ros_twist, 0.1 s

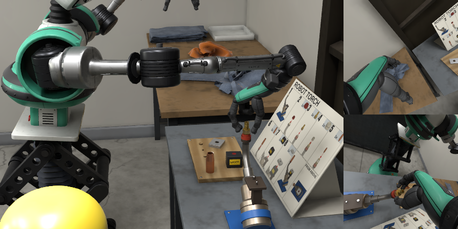R 537 -272 251, 0 0 -100, -85 53 0, 26, tips 15 26 125, 24 67 126, 7 68 125, -10 40 66, -21 39 60. L 433 400 463, 0 0 -100, -100 0 0, 96, tips 15 12 123, 21 -106 124, 4 -106 125, -13 -107 122, -28 -104 102. Base. Camera 243 -1446 777, 7 92 -38, 100 -9 -2

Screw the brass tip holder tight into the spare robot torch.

right_twist: {linear: {x: -0.001, y: -0.002, z: -0.004}, angular: {x: 0.00, y: 0.00, z: 0.00}}
right_gripper: {position: 0.021}
right_thumb: {thumb_x: 0.000, thumb_y: 0.049, thumb_z: 0.000}
right_index: {index_x: 0.000, index_y: -0.040, index_z: 0.000}
right_middle: {middle_x: 0.000, middle_y: -0.039, middle_z: 0.000}
right_ring: {ring_x: 0.000, ring_y: 0.000, ring_z: 0.000}
right_little: {little_x: 0.000, little_y: 0.000, little_z: 0.000}
left_twist: {linear: {x: 0.000, y: 0.000, z: 0.000}, angular: {x: 0.00, y: 0.00, z: 0.00}}
left_gripper: {position: 0.096}
left_thumb: {thumb_x: 0.000, thumb_y: 0.000, thumb_z: 0.000}
left_index: {index_x: 0.000, index_y: 0.000, index_z: 0.000}
left_middle: {middle_x: 0.000, middle_y: 0.000, middle_z: 0.000}
left_ring: {ring_x: 0.000, ring_y: 0.000, ring_z: 0.000}
left_little: {little_x: 0.000, little_y: 0.000, little_z: 0.000}
cmd_vel: {linear: {x: 0.000, y: 0.000}, angular: {z: 0.00}}
